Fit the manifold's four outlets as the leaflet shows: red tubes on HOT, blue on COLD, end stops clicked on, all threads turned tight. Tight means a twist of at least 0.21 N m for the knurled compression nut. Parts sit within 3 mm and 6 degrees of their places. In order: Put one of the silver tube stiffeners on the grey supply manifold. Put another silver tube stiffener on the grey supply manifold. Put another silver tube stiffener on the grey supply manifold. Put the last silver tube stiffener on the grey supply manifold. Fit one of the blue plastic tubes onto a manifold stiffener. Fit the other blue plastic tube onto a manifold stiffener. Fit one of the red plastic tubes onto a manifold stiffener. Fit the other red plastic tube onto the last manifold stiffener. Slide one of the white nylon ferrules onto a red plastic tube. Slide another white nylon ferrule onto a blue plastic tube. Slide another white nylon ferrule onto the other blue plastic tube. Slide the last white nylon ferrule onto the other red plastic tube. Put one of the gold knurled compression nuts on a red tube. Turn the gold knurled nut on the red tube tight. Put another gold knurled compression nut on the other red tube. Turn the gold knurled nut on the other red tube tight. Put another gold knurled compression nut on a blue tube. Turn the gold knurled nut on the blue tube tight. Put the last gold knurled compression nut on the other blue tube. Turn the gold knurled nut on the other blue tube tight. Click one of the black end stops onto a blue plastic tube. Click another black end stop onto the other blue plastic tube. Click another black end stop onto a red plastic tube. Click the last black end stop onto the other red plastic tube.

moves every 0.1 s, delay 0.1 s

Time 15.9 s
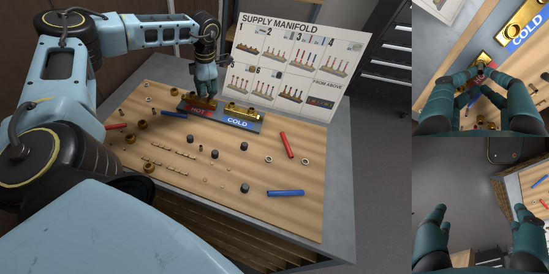C553 R626550247500600500428500569112t519434631i519566631m481566631r481434631e602515176 L499616384500600500532500405007t519511631i519488631m481493629r481507629e438547339 E544553

L500504499
L500503499
hold
hold
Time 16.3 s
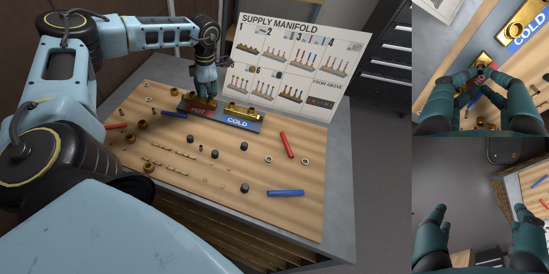C553 R626550247500600500428500569112t519434631i519566631m481566631r481434631e602515176 L499617384500600500532500405007t519511631i519488631m481493629r481507629e438548339 E544553

hold
Lt500497499i500506498
Lt500499500i500502500m500501500r500499500
Lt500501500i500499500m500499500r500501500
L499498499500501500500t500503500i500497500m500497500r500503500
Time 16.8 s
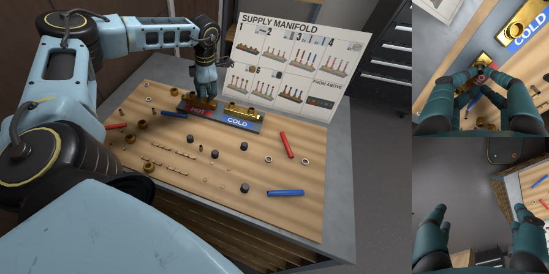C553 R626550247500600500428500569112t519434631i519566631m481566631r481434631e602515176 L499618384500600500532500405007t519512631i519488631m481493630r481507630e438548339 E544553

L499490499t500505500i500495500m500495500r500505500
L497482499500500500500t500506500i500494500m500492501r500508501
L487481498500499500500t500504500i500496500m500492501r500508501
L473485497500498501500m500494501r500506501
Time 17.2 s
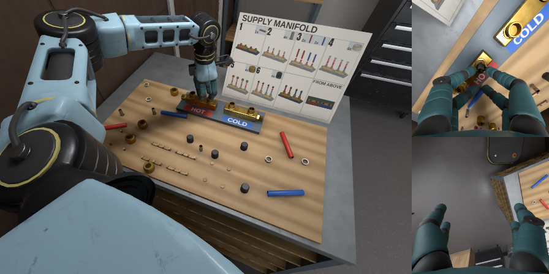C553 R626550247500600500428500569112t519434631i519566631m481566631r481434631e602515176 L499615384501600500531500405017t519517631i519484631m481488630r481512630e437547339 E544553

L456493495500496501500
L443499494500494500500m500498500
L434503493499492500500r500501500
L431506492499491500500m500499500r500501500
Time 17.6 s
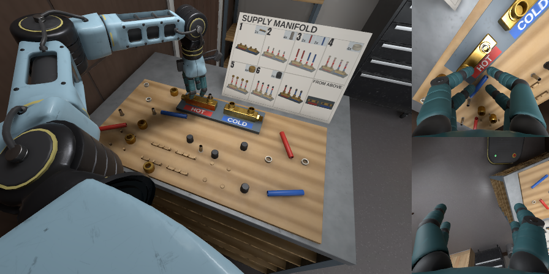C553 R626550247500600500428500569112t519434631i519566631m481566631r481434631e602515176 L488612383500600501534501406021t519518631i519482631m481483631r481517631e428548335 E544553

L430507492499490500500
L430508492500490501500
L430509492500490501500e465514464
L430510492500490501500e469515465
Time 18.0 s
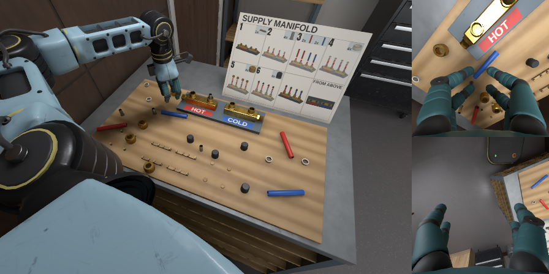C553 R626550247500600500428500569112t519434631i519566631m481566631r481434631e602515177 L467614381501600500544500410021t519518631i519482631m481482631r481518631e414552325 E544553

L431510491499490501500
L431511491499490501500
L431512492500490501500
L433513492500491501500
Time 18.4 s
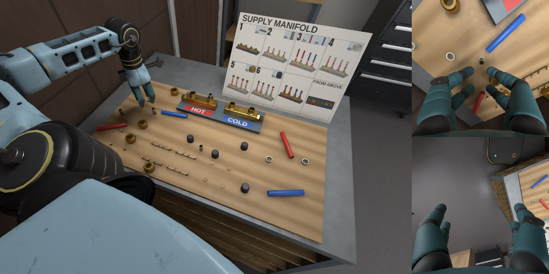C553 R626550247500600500428500569112t519434631i519566631m481566631r481434631e602515177 L442618379500600500554500416021t519518631i519482631m481482631r481518631e403557311 E544553

L439512493500492500500e487508475
L447511494500494500500
L460511495
L473511497
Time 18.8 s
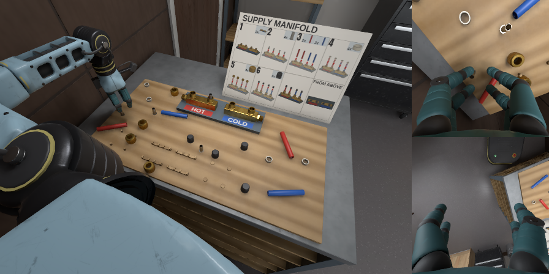C553 R626550247500600500428500569112t519434631i519566631m481566631r481434631e602515177 L423622377501600500561499421021t519518631i519482631m481482631r481518631e399559304 E544553

R500500498 L485508497
hold
hold
L499499499
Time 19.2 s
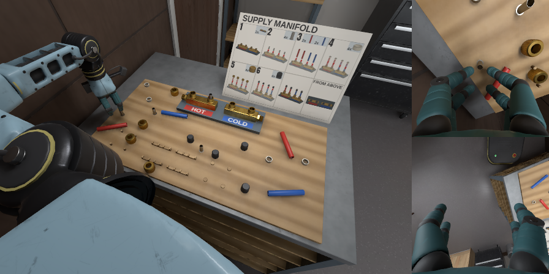C553 R626550247500600500428500569112t519434631i519566631m481566631r481434631e602515177 L418625377501600500562499421021t519518631i519482631m481482631r481518631e399559303 E544553

hold
hold
L500504499
L500509498
L500513498
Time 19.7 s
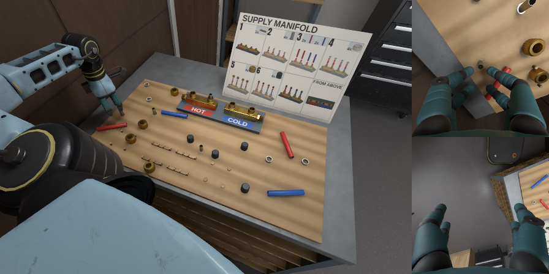C553 R626550247500600500428500569112t519434631i519566631m481566631r481434631e602515177 L418625377500600500562500421021t519518631i519482631m481482631r481518631e399559303 E544553

L500514499
L500512499
L500508499
L500505499
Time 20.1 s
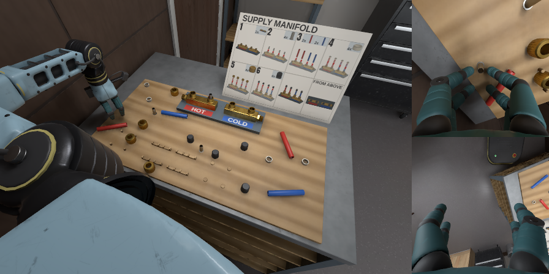C553 R626550247500600500428500569112t519434631i519566631m481566631r481434631e602515177 L418630377500600500562500421021t519518631i519482631m481482631r481518631e399559304 E544553

hold
L500500499
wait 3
Lt500496500i500505500m500504500r500496500
hold
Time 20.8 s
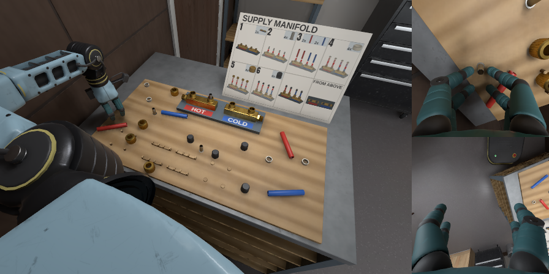C553 R626550247500600500428500569112t519434631i519566631m481566631r481434631e602515177 L418631377500600500562500421021t519518631i519482631m481482631r481518631e399559304 E544553

L501499498t500496500i500505500m500504500r500496500
Lt500496500i500505500m500504500r500496500
Lt500496500i500504500m500504500r500496500
L500499499t500499500i500502499m500501500r500499500
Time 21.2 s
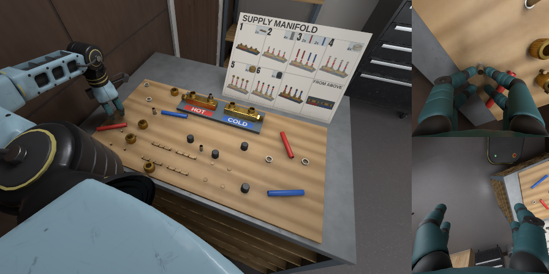C553 R626550247500600500428500569112t519434631i519566631m481566631r481434631e602515177 L418631376500600500562500421009t519513631i519487631m481487631r481513631e399559304 E544553

Lt500497498i500506497m500505498r500495498
Li500507497
Lt500496498m500505498r500495498
Lt500496499
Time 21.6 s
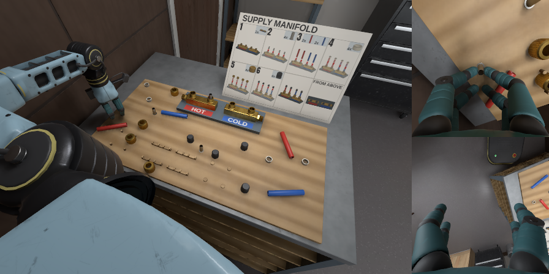C553 R626550247500600500428500569112t519434631i519566631m481566631r481434631e602515177 L418631377500600500562500421007t519512630i519489631m481491629r481509629e399559304 E544553

Li500506498
hold
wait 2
L500498499
L503492499
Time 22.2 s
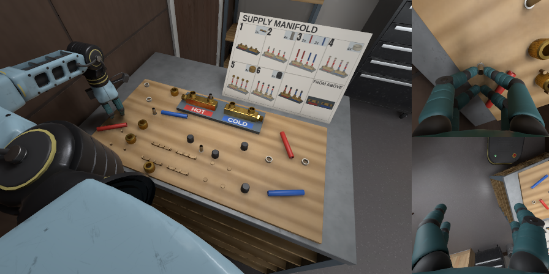C553 R626550247500600500428500569112t519434631i519566631m481566631r481434631e602515177 L418631377500600500562500421007t519512630i519489631m481493629r481507629e399559304 E544553

L509484500e501502502
L523479503e503500506
L539477506e507498514
L554477509e512493524
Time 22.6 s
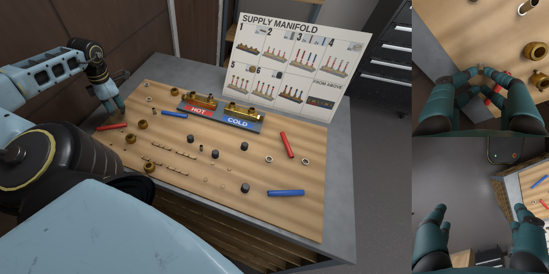C553 R626550247500600500428500569112t519434631i519566631m481566631r481434631e602515177 L422626377500600500562500421007t519512630i519489631m481493629r481507629e400559306 E544553

L563477511e517491531
L568478512e521490534
L570479512
L570479512
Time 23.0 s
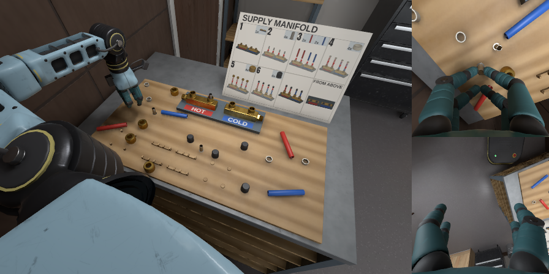C553 R626550247500600500428500569112t519434631i519566631m481566631r481434631e602515177 L438620381500600500562500421007t519512630i519489631m481493629r481507629e404557313 E544553

L570480512
L571482512
L570484511
L565487510
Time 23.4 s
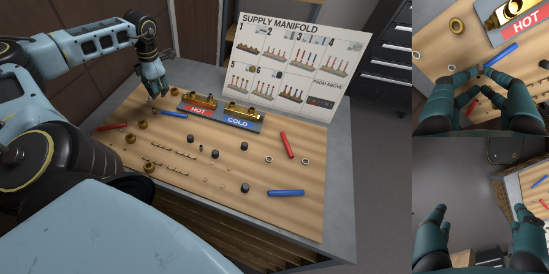C553 R626550247500600500428500569112t519434631i519566631m481566631r481434631e602515177 L461614385500600500562500422007t519512630i519489631m481493629r481507629e414552325 E544553

L557490509
L543496507
L531501504
L517502502
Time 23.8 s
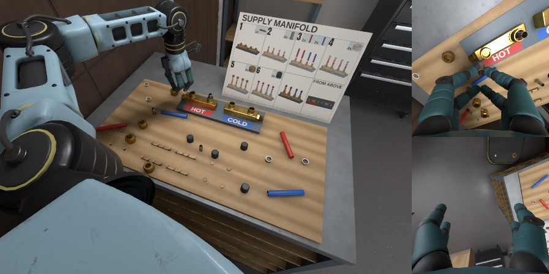C553 R626550247500600500428500569112t519434631i519566631m481566631r481434631e602515176 L481611389500600500562500422007t519512630i519489631m481493629r481507629e427548335 E544553

hold
hold
hold
hold
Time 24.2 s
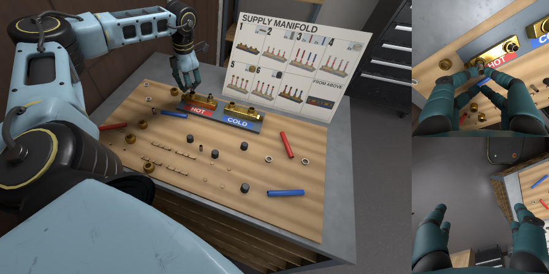C553 R626550247500600500428500569112t519434631i519566631m481566631r481434631e602515176 L484611389500600500562500421007t519512630i519489631m481493629r481507629e429548336 E544553

L500501499
L500503499
L500505499
L499506499
L499505499
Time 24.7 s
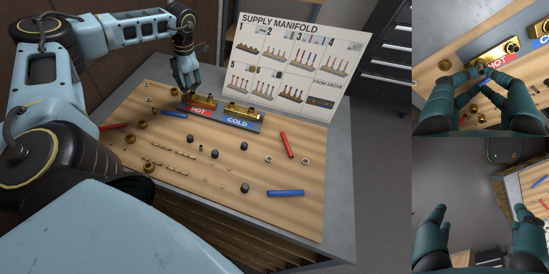C553 R626550247500600500428500569112t519434631i519566631m481566631r481434631e602515176 L484613389500600500562500421007t519512630i519489631m481493629r481507629e429548336 E544553

L499504499e503497501
L500504499
L500503499
L500504498
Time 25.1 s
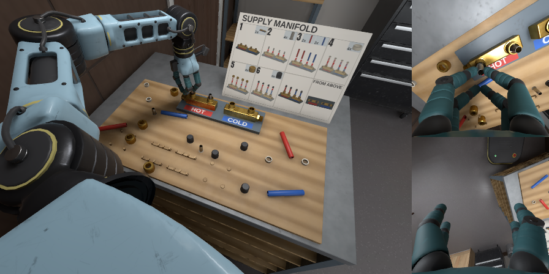C553 R626550247500600500428500569112t519434631i519566631m481566631r481434631e602515176 L484615389500600500562500421007t519512630i519489631m481493629r481507629e429548336 E544553

L500504499
L500505499
L499505499
L499505499
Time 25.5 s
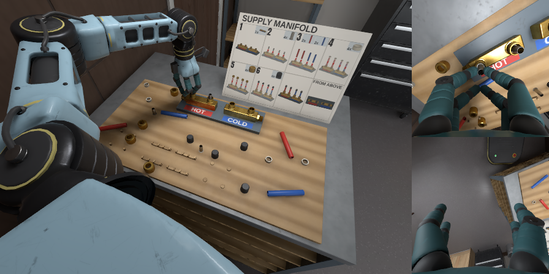C553 R626550247500600500428500569112t519434631i519566631m481566631r481434631e602515176 L484616389500600500562500421007t519512630i519489631m481493629r481507629e430548336 E544553

L499504499
L499503499
hold
hold
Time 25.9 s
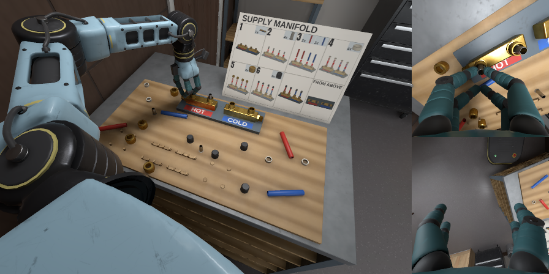C553 R626550247500600500428500569112t519434631i519566631m481566631r481434631e602515176 L484618389500600500562500421007t519512630i519489631m481493629r481507629e430548336 E544553

hold
Lt500497499i500505498
Lt500499500i500502500m500501500r500499500
Lt500501500i500499500m500499500r500501500
L500498499t500503500i500497500m500496500r500504500
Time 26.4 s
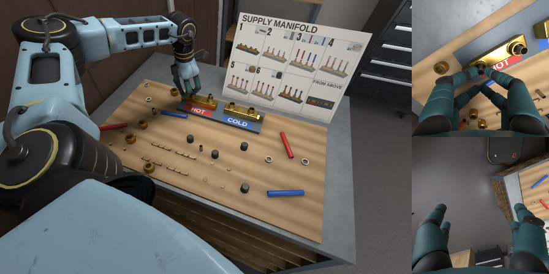C553 R626550247500600500428500569112t519434631i519566631m481566631r481434631e602515176 L484618389500600500562500421008t519512631i519488631m481493629r481507629e430548336 E544553

L500490498t500505500i500495500m500495500r500505500
L498482498
L488481495500499500500i500496500m500495501r500505501
L475487491500497500500m500495502r500505502
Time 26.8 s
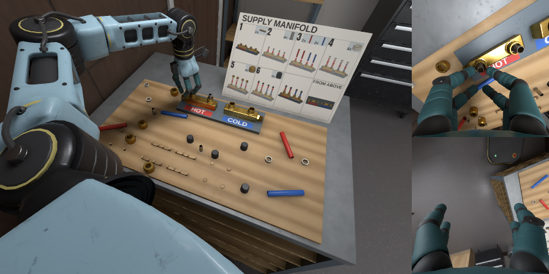C553 R626550247500600500428500569112t519434631i519566631m481566631r481434631e602515176 L483614389500600500562500422018t519517631i519483631m481488629r481513629e428548335 E544553

L459498485500495500500t500501500i500498500m500495502r500505502
L446507481500492500500m500496501r500504501
L438515478499491501500
L437519478499490501500
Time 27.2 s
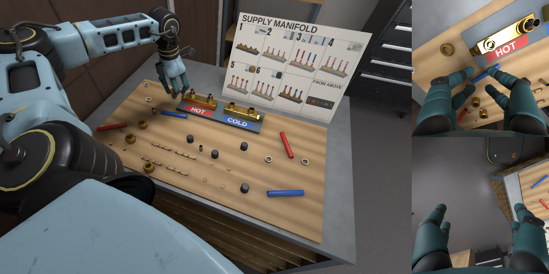C553 R626550247500600500428500569112t519434631i519566631m481566631r481434631e602515176 L471614385501600501566500425020t519518631i519482631m481483631r481517631e420550330 E544553

L442521479499491501500e467515466
L450521482500492500500e473513470
L463519486500494500500e482511478
L475517490
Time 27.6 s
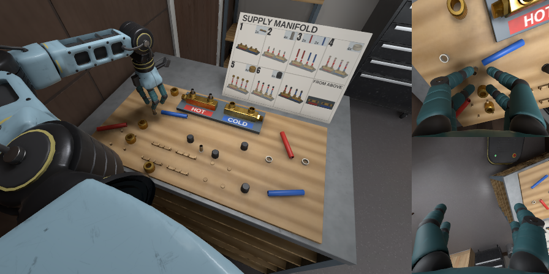C553 R626550247500600500428500569112t519434631i519566631m481566631r481434631e602515177 L453621379500600500573500432020t519518631i519482631m481482631r481518631e409554319 E544553

L486511494
hold
hold
hold
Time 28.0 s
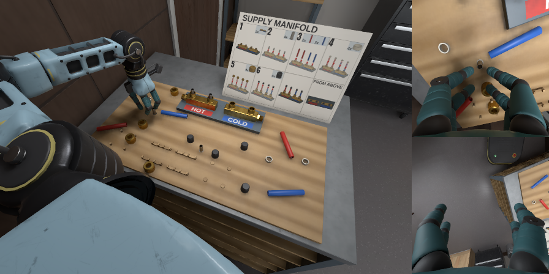C553 R626550247500600500428500569112t519434631i519566631m481566631r481434631e602515177 L448624377500600500575500434020t519518631i519482631m481482631r481518631e405556315 E544553

hold
L500504499
L499509499
L500513499
L499514499
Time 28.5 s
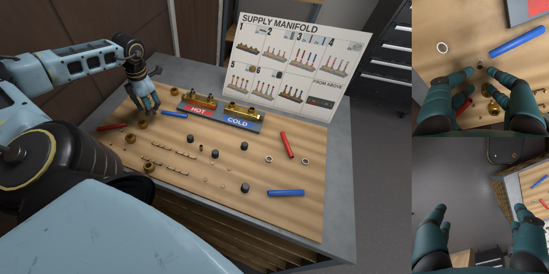C553 R626550247500600500428500569112t519434631i519566631m481566631r481434631e602515177 L448626377500600500575500434020t519518631i519482631m481482631r481518631e405556315 E544553

L500512499
L500509499
hold
hold
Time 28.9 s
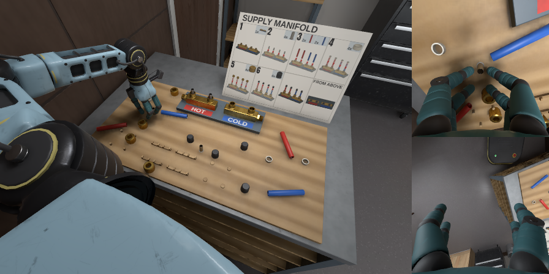C553 R626550247500600500428500569112t519434631i519566631m481566631r481434631e602515177 L448630377500600500575500434020t519518631i519482631m481482631r481518631e406556316 E544553

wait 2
Lt500496500i500505500m500504500r500496500
hold
Lt500496500i500505500m500504500r500496500
Lt500496500i500505500m500504500r500496500
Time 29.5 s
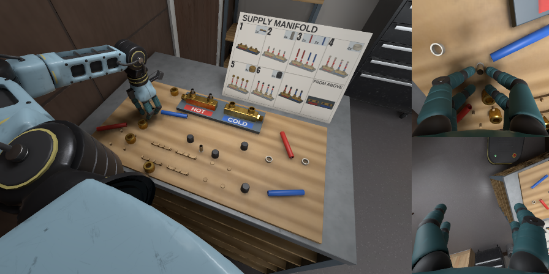C553 R626550247500600500428500569112t519434631i519566631m481566631r481434631e602515177 L448630377500600500575500434015t519515631i519485631m481484631r481516631e406556316 E544553

Lt500496500i500504500m500504500r500496500
Lt500499500i500503499m500502500
Lt500497499i500507497m500505498r500495498
hold
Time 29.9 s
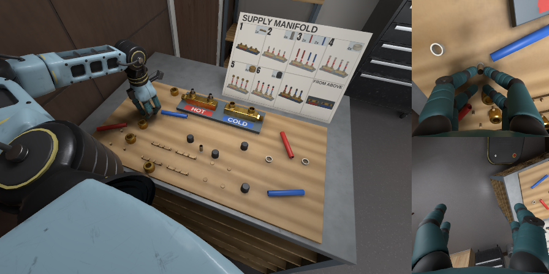C553 R626550247500600500428500569112t519434631i519566631m481566631r481434631e602515177 L448630377500600500575500434009t519513631i519488631m481489631r481511631e406556316 E544553

Lt500495498i500507497m500505498r500495498
Li500506498
L500494499
L501486499
